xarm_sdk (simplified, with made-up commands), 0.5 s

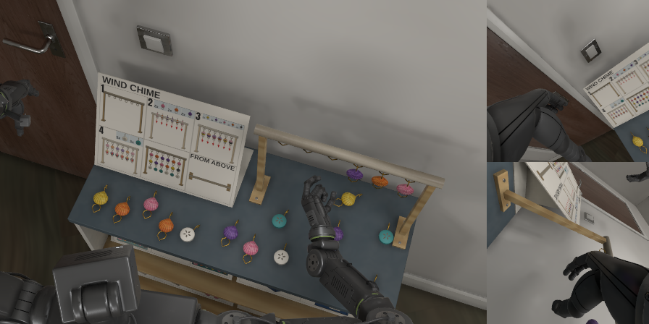R 531 -365 947, 91 -38 -17, 41 83 38, 42, tips 13 12 104, 20 67 105, 5 67 105, -8 34 55, -18 33 50. L 478 308 1237, 0 0 -100, -100 0 0, 81, tips 13 10 103, 18 -89 104, 3 -90 105, -11 -90 102, -24 -88 86. Base. Camera -169 -264 2455, 44 7 -90, 15 -99 0
right.set_servo_cartesian([531.3, -365.3, 947.3, 113.6, 65.4, 89.2])
right.set_gripper_position(447)
right.move_thumb(12.6, 11.8, 104.3)
right.move_index(20.2, 66.8, 105.4)
right.move_middle(5.4, 66.9, 105.1)
right.move_ring(-8.0, 34.0, 55.2)
right.move_little(-17.9, 32.7, 49.8)
left.set_servo_cartesian([477.8, 308.3, 1237.2, 179.9, 0.0, -89.9])
left.set_gripper_position(850)
left.move_thumb(12.6, 10.3, 103.3)
left.move_index(17.7, -89.0, 104.3)
left.move_middle(3.3, -89.5, 105.2)
left.move_ring(-10.6, -90.1, 102.1)
left.move_little(-23.7, -87.9, 85.7)
base.move(0.0, 0.0, 0.0)

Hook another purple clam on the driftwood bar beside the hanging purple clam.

right.set_servo_cartesian([548.8, -374.8, 880.8, 137.1, 45.3, 101.6])
right.set_gripper_position(450)
right.move_thumb(12.7, 11.6, 104.3)
right.move_index(20.2, 66.7, 105.4)
right.move_middle(5.4, 66.3, 105.1)
right.move_ring(-8.0, 34.1, 54.9)
right.move_little(-17.5, 32.7, 49.0)
left.set_servo_cartesian([477.7, 308.2, 1237.2, 179.9, 0.0, -89.9])
base.move(-0.1, 0.0, 0.0)
